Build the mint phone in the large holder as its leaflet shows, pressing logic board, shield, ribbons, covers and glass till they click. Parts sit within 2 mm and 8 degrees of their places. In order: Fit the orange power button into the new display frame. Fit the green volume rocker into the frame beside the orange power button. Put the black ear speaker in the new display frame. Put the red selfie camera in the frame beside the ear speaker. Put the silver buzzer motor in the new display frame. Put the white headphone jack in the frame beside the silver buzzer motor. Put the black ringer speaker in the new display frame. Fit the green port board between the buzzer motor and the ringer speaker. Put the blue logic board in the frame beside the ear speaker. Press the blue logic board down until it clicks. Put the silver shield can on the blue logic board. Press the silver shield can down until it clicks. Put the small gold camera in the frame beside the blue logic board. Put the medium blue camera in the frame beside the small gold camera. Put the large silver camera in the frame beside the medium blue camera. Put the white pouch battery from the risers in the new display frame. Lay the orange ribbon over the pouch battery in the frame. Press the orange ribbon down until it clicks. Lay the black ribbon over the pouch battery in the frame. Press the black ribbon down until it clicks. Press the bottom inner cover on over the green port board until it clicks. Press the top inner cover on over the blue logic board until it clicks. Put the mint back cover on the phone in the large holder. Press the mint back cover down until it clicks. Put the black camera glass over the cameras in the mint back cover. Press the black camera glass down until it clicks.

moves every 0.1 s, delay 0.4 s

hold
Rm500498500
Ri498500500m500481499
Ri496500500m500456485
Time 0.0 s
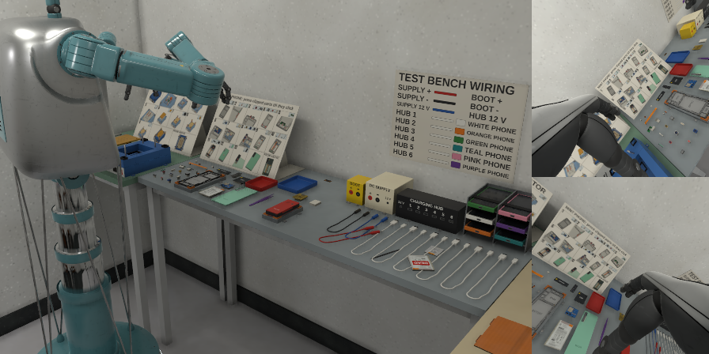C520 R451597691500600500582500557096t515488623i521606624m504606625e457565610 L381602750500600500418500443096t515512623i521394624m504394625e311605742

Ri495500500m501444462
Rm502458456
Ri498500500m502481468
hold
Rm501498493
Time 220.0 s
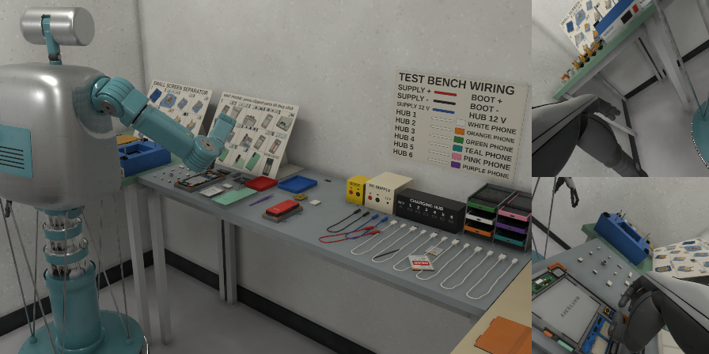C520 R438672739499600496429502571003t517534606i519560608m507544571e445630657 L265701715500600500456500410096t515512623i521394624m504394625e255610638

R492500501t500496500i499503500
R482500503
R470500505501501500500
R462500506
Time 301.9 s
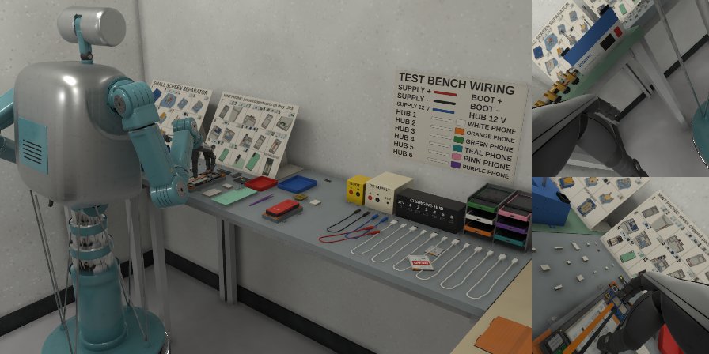C520 R438669726501600500543500590071t515504624i521589625m505592625e421656640 L300701736500600500434500425096t515512623i521394624m504394625e270610664

R517500524500465500500t500501500i500499500m500498500
R517500524500465500500t500503500i500498500m500498500
R516500524501466500500t500499500i500501500m500498500
R514500522501469500500m500499500
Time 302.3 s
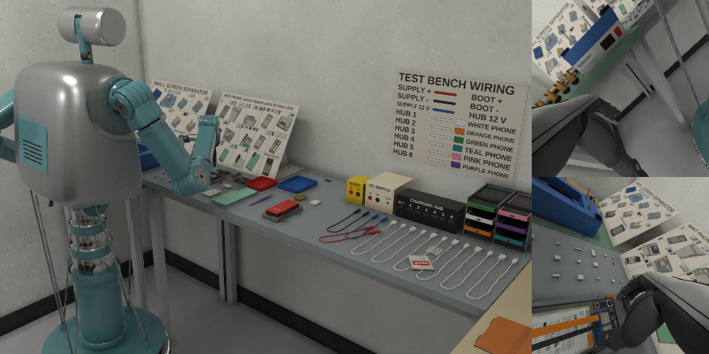C520 R445669737501600500493500600059t515510624i521583625m504585625e438649646 L300701736500600500434500425096t515512623i521394624m504394625e270610664

R512500519500473500500
R509499513500481500500
R506499508500488500500
hold
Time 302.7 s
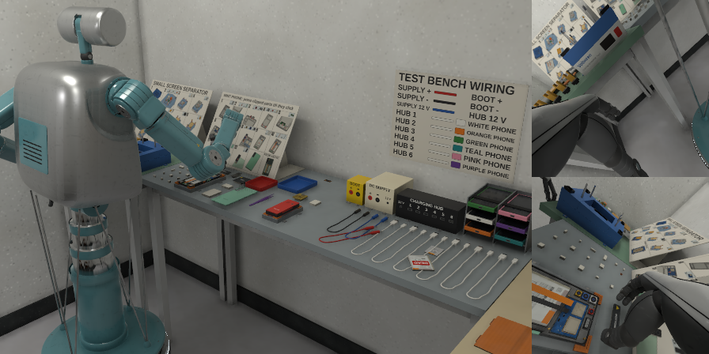C520 R452669747501600501445500584055t515512624i521582625m504583625e449639659 L300701736500600500434500425096t515512623i521394624m504394625e270610664

R501500501
R500501500500500499500
hold
hold
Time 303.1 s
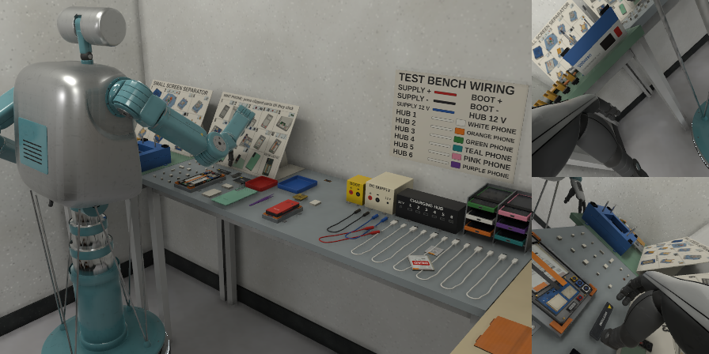C520 R455669752500600501426499567056t515511624i521582625m504583625e451631672 L300701736500600500434500425096t515512623i521394624m504394625e270610664

hold
hold
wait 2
R497508498
R495515496
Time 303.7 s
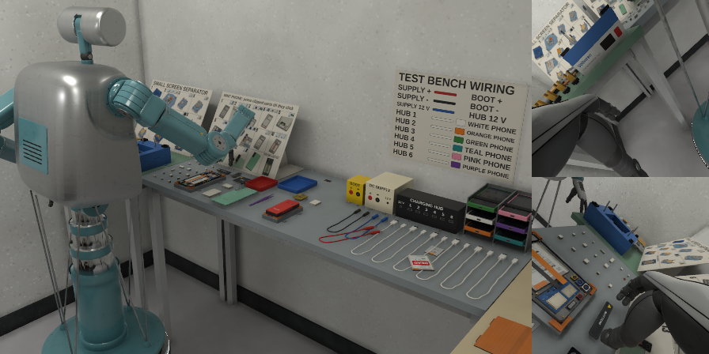C520 R455669752501600501426500567056t515511624i521582625m504583625e451630672 L300701736500600500434500425096t515512623i521394624m504394625e270610664

R496515496
R499511499
R500509500
R500506500
hold
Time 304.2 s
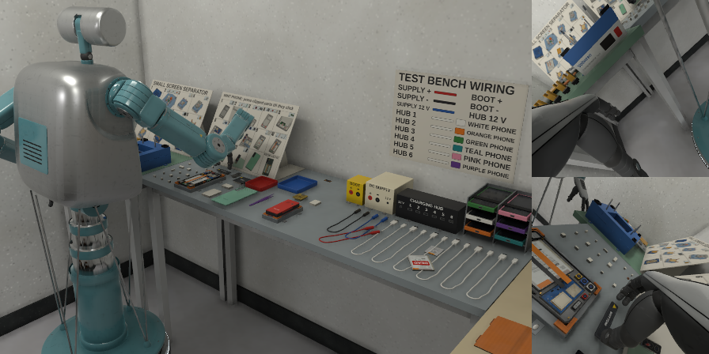C520 R454673751501600501426500567056t515511624i521582625m504583625e451632671 L300701736500600500434500425096t515512623i521394624m504394625e270610664

hold
Rt500503500i500497500m500497500
Rt500505500i500495500m500495500
hold
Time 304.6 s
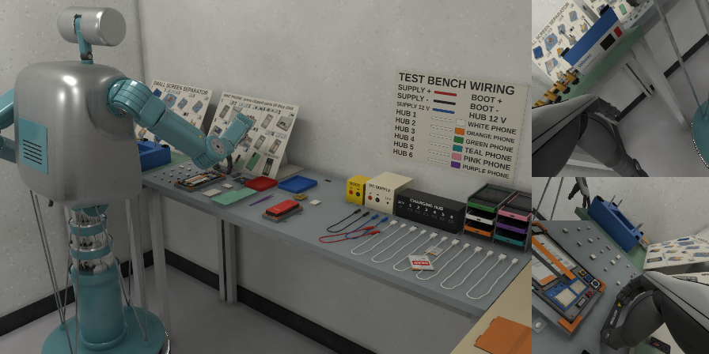C520 R454676751501600501426500567056t515511624i521582625m504583625e450633670 L300701736500600500434500425096t515512623i521394624m504394625e270610664

Rt500500501i500495500m500495500
Rt500499500i500495500m500495500
Ri500495500m500495500
Ri500495500m500495500
Ri500495500m500495500
R500501500500500500500t500501500i500495500m500494500
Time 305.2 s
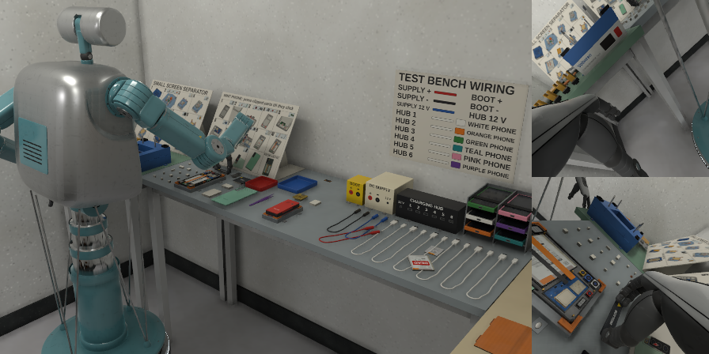C520 R454676751501600501426500567051t515513625i521578625m504580625e450633670 L300701736500600500434500425096t515512623i521394624m504394625e270610664

Ri499500500m500494500
Rt500502500i500501500m500494499
Rt500502500m500493499
hold
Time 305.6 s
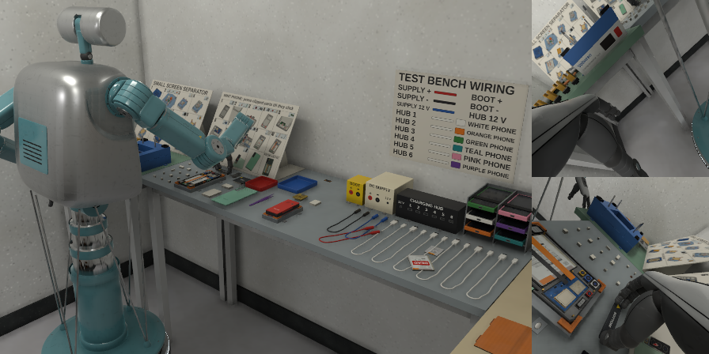C520 R454676751501600501426500567050t515509624i521573625m504576626e450633670 L300701736500600500434500425096t515512623i521394624m504394625e270610664

Rt500502500
Rt500502500m501493499
hold
Rt500502500m500496499
Rt500506500i500497500m500497499
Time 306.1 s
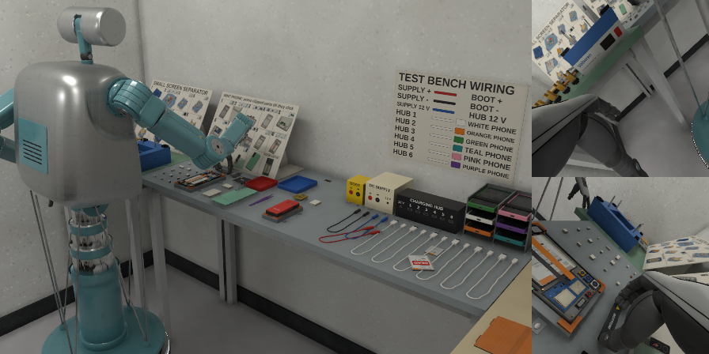C520 R453676751501600502426500567051t515507624i521573626m504573626e450633670 L300701736500600500434500425096t515512623i521394624m504394625e270610664

Rt500511500i500494499m500496498
Rt500512500i500494499m500495498
hold
hold
R500498500
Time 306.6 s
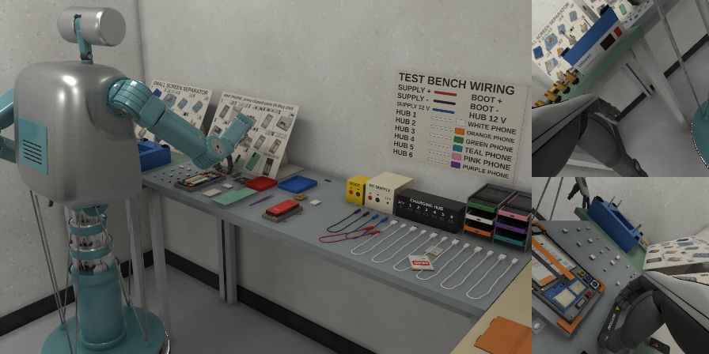C520 R453676751501600502426500567051t515506624i521572626m504572626e450633670 L300701736500600500434500425096t515512623i521394624m504394625e270610664

R500494500
R501489500
R501486500
R500487500
R499490500
R500494500
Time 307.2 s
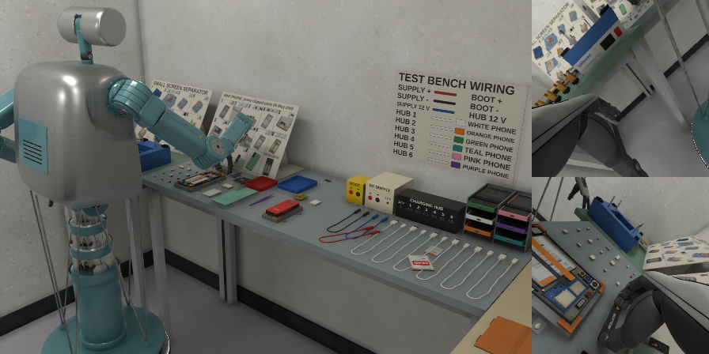C520 R454675751501600501426500567050t515507625i521571625m504573626e450633670 L300701736500600500434500425096t515512623i521394624m504394625e270610664

hold
R500500500
hold
hold
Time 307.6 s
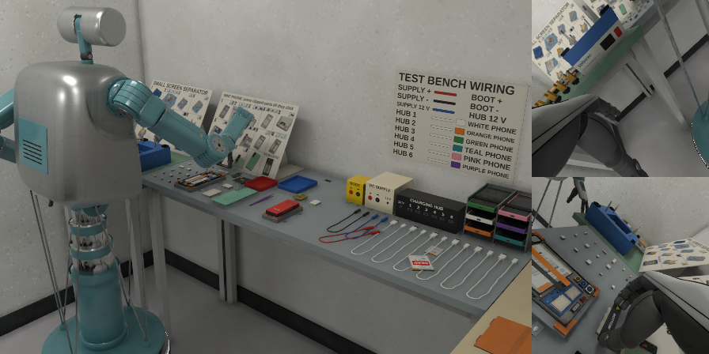C520 R454670751501600502426500567050t515507625i521571625m504573626e451632670 L300701736500600500434500425096t515512623i521394624m504394625e270610664

hold
R495498494
R489497488
R482498478500500501500
R474498470
R467499460499500502500
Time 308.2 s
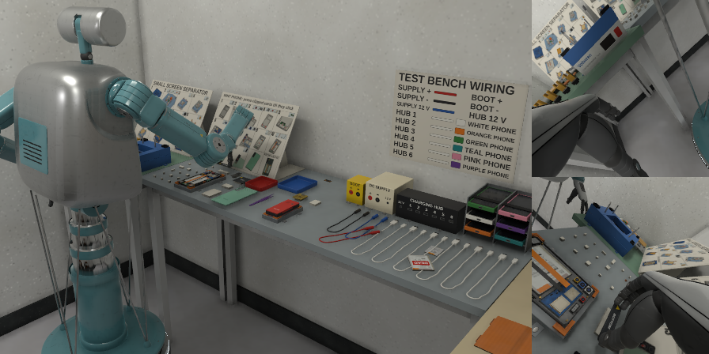C520 R454669751501600501426500567050t515507625i521571625m504573626e451632670 L300701736500600500434500425096t515512623i521394624m504394625e270610664

R461500454
R459501451499499502500e487516454
R459501452499499502500
R464500459
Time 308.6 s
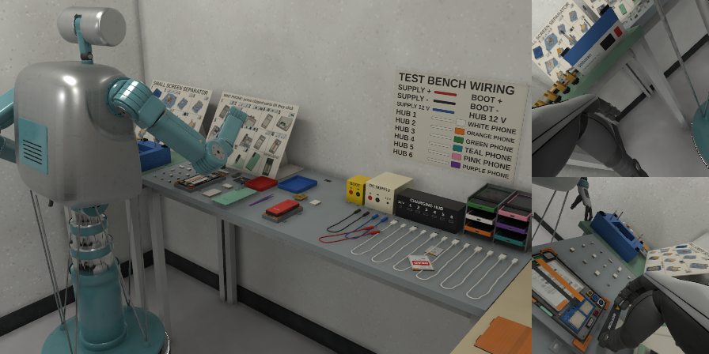C520 R446668742501600502426499567050t515507625i521571625m504573626e451636661 L300701736500600500434500425096t515512623i521394624m504394625e270610664

R472501468499500502500
R484504481
R494507492
R498506498
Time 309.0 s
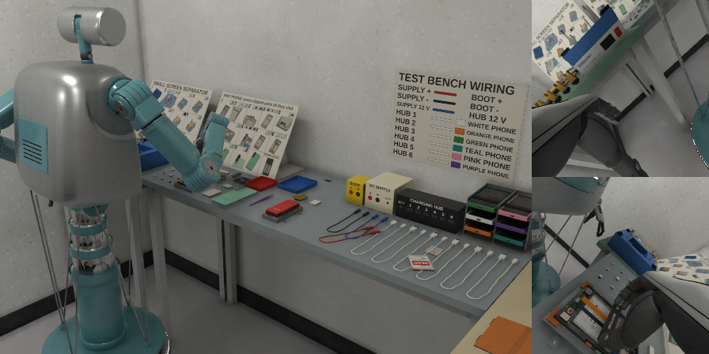C520 R429668722499600501426498567050t515507625i521571625m504573626e446643641 L300701736500600500434500425096t515512623i521394624m504394625e270610664

hold
hold
hold
hold
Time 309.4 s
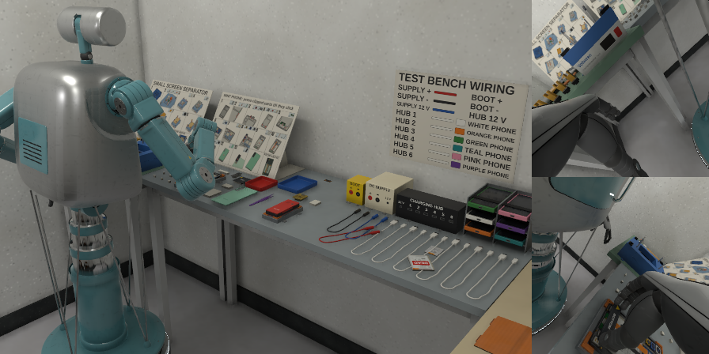C520 R421669713497600500426498567050t515507625i521571625m504573626e443644632 L300701736500600500434500425096t515512623i521394624m504394625e270610664

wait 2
R501502500500499500500
R501504501500498501500
R501505501
R500504500
R500503500
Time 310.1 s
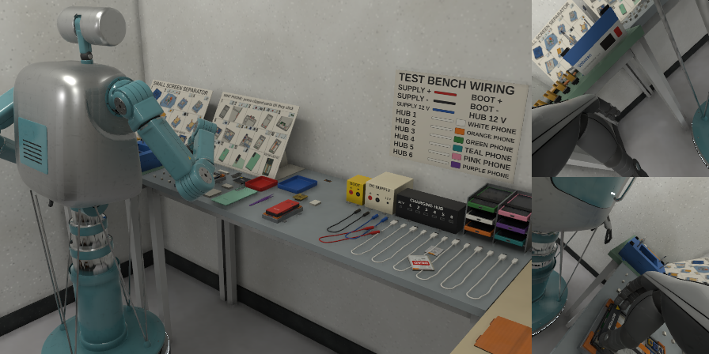C520 R421670713497600500426498567050t515507625i521571625m504573626e443644632 L300701736500600500434500425096t515512623i521394624m504394625e270610664

R500502500
hold
hold
R500503500
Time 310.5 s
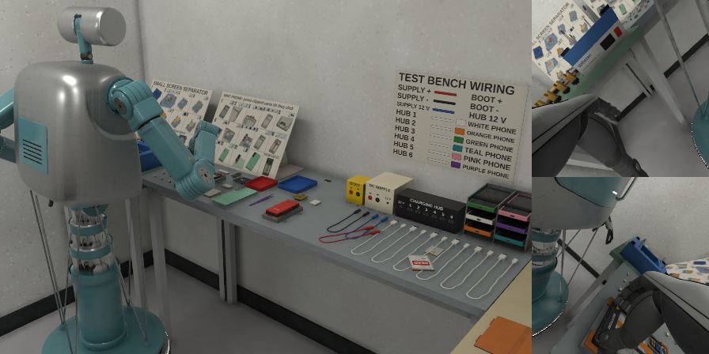C520 R421672713496600500425497566050t515507625i521571625m504573626e443644632 L300701736500600500434500425096t515512623i521394624m504394625e270610664

R500504500
R501505499
R501507499
R501508499
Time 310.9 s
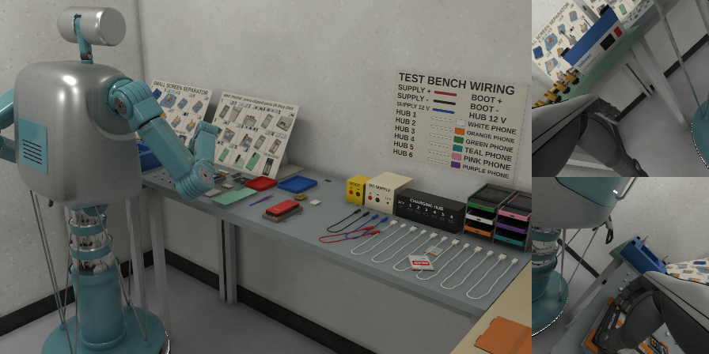C520 R421672713496600500425497566050t515507625i521571625m504572626e443644632 L300701736500600500434500425096t515512623i521394624m504394625e270610664

R501510499
R501511499
R502512499
hold
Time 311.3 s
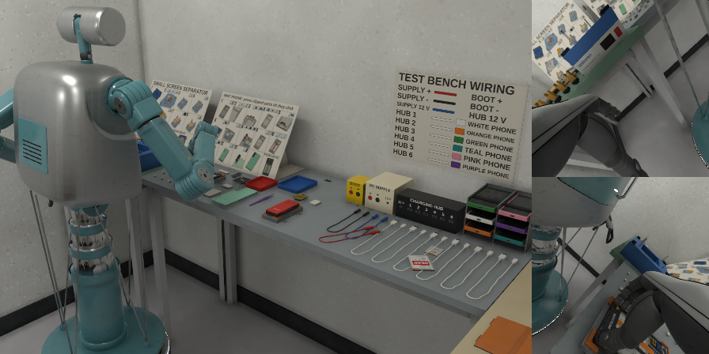C520 R421673713497600500425497566049t515507624i521571625m504572625e443644631 L300701736500600500434500425096t515512623i521394624m504394625e270610664

R502512499
hold
hold
R501507499
R501503499
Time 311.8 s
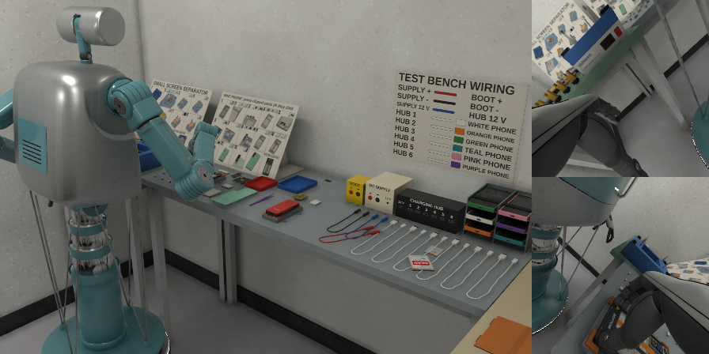C520 R421673713497600501424498565049t516507624i521570625m504572625e443644632 L299701736500600500434500425096t515512623i521394624m504394625e270610664

R501501499
R501499500
R500499500
hold
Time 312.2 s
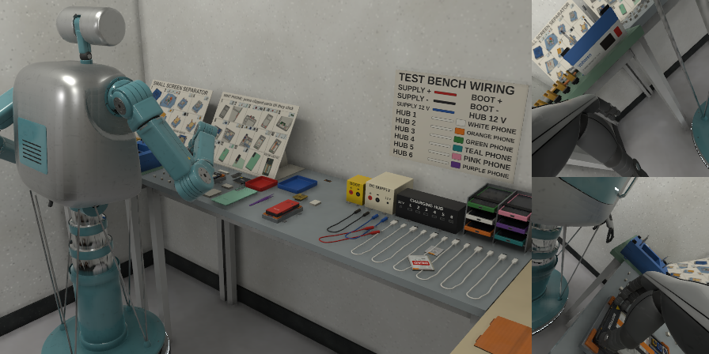C520 R421673713497600500424498565049t516507624i521570625m504572625e443644632 L299701736500600500434500425096t515512623i521394624m504394625e270610664

hold
Ri500497499m501495499
Rt500508500i500503500m500501500
Rt500504500i500510500m500508500
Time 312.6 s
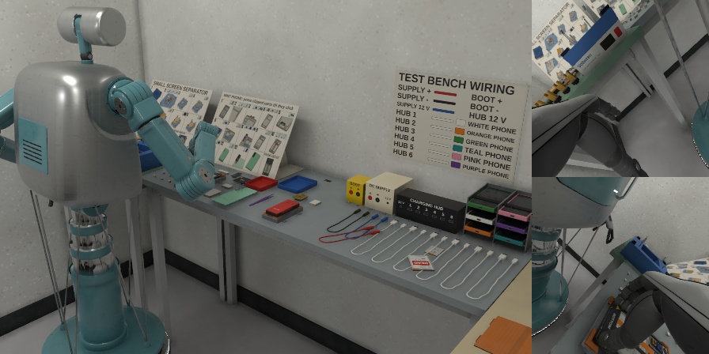C520 R421672713496600500424497566049t516507624i521571625m504573625e443644632 L300701736500600500434500425096t515512623i521394624m504394625e270610664

Rt499503500i500512500m500510500
Ri500510500m500511500
hold
Rt499503500m500502500
Rt499504500
